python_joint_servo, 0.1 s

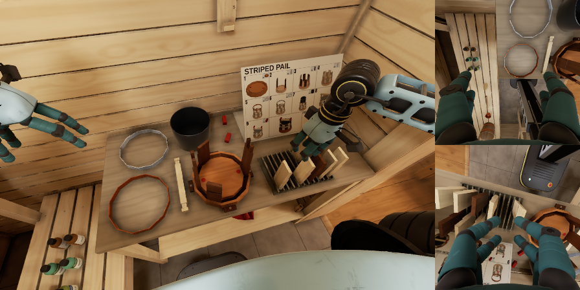R joints 103 94 -105 133 -91 89 115, 337 -338 1029, 0 2 -100, -24 97 2, 21, tips 19 -18 131, 19 18 131, -19 19 131, -19 -19 131. L joints 116 62 -100 109 106 -98 137, 434 264 1153, 0 0 -100, 0 -100 0, 112, tips 19 66 131, 19 -66 131, -19 -66 131, -19 66 131. Torso joints 771. Base. Head -15 54. Camera 123 -20 1461, 56 -15 -81, -26 -96 0
right.servo_j([1.801, 1.638, -1.828, 2.313, -1.584, 1.547, 2.004])
right.gripper.move(0.021)
right.move_thumb(0.019, -0.018, 0.131)
right.move_index(0.019, 0.018, 0.131)
right.move_middle(-0.019, 0.019, 0.131)
right.move_ring(-0.019, -0.019, 0.131)
left.servo_j([2.029, 1.087, -1.747, 1.908, 1.850, -1.718, 2.394])
left.gripper.move(0.112)
left.move_thumb(0.019, 0.066, 0.131)
left.move_index(0.019, -0.066, 0.131)
left.move_middle(-0.019, -0.066, 0.131)
left.move_ring(-0.019, 0.066, 0.131)
torso.move(0.771)
base.move(0.000, 0.000, 0.000)
head.move(-0.266, 0.948)

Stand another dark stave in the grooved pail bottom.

right.servo_j([1.837, 1.780, -1.931, 2.202, -1.672, 1.520, 1.970])
right.move_index(0.019, 0.019, 0.131)
right.move_ring(-0.019, -0.018, 0.131)
left.servo_j([2.029, 1.086, -1.747, 1.906, 1.849, -1.718, 2.394])
